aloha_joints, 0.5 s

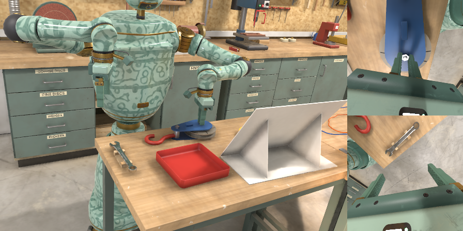R joints 132 62 -109 115 143 -112 28, 438 -296 244, 1 1 -100, 87 -50 0, 110. L joints 78 44 -82 124 110 -113 8, 399 161 60, 1 0 -100, -95 31 -1, 16. Torso joints 273. Base. Camera 1381 -644 622, -76 51 -40, 52 85 8
[1.365, 0.768, -1.429, 2.164, 1.913, -1.977, 0.132, 0.15, 2.298, 1.080, -1.901, 2.012, 2.502, -1.954, 0.487, 1.00, 0.273, 0.000, 0.000, 0.000]

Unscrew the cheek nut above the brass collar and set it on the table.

[1.470, 0.773, -1.551, 2.160, 1.894, -1.858, 1.298, 0.00, 2.295, 1.080, -1.901, 2.010, 2.500, -1.952, 0.484, 1.00, 0.274, 0.000, 0.000, 0.000]
